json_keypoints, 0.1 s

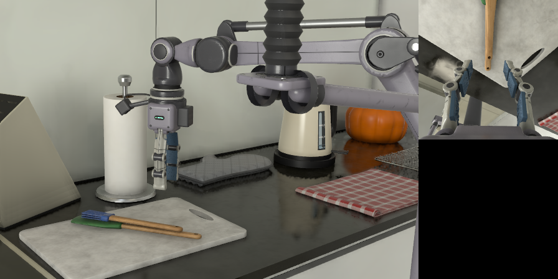R 517 226 130, 0 0 -100, 55 -83 0, 53. Camera -360 871 459, 74 -63 -23, -65 -76 2
{"arm": {"points": [516.5, 225.7, 250.4, 496.7, 256.6, 130.5, 537.0, 195.8, 130.3]}}

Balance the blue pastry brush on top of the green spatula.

{"arm": {"points": [503.7, 216.9, 261.7, 483.6, 247.8, 141.8, 523.9, 186.9, 141.6]}}
